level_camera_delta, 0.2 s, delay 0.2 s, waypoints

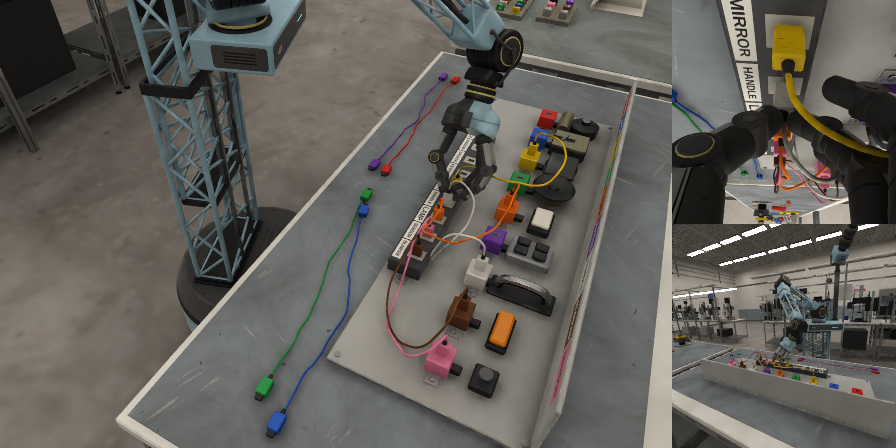R 244 678 835, -24 86 -44, 88 0 -48, 2, tips 0 -13 178, 30 38 178, 0 12 177, -30 39 179. Base. Camera 773, 0 69 72, 100 0 0

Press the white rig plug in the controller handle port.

R498504498501498499498t500502495i500500500m500489497r500500500 B500500500
